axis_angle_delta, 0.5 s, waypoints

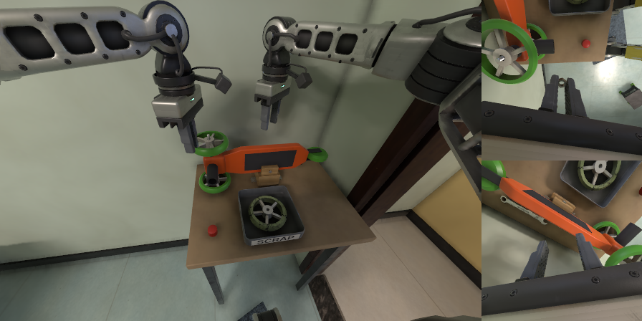R 544 -190 243, 0 0 -100, -65 76 0, 44. L 449 35 254, -1 -1 -100, -94 33 0, 12. Base. Head -11 40. Camera 123 -17 469, 75 -15 -64, -20 -98 0

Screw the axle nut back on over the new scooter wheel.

right position: 3.3 -10.4 -4.1; rotation: 0.00 0.00 1.00 32.3
left position: 9.7 -3.6 -0.9; rotation: 0.26 -0.34 -0.90 1.2; gripper: 0.0
base: 0.0 0.0 0.0
